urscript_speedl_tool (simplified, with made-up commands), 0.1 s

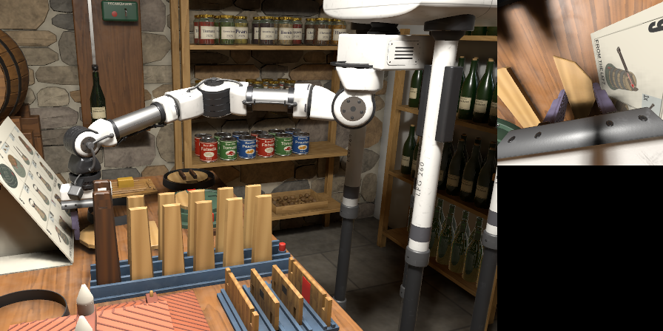R -371 468 985, 0 100 1, -95 0 -31, 47. Base. Camera 502, 0 29 96, 100 -2 0

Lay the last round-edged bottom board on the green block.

speedl(in_tool([-0.046, -0.079, -0.163, -0.02, 0.00, 1.27]), a=5)
rq_move(169)
set_base([0.000, 0.000, 0.00])
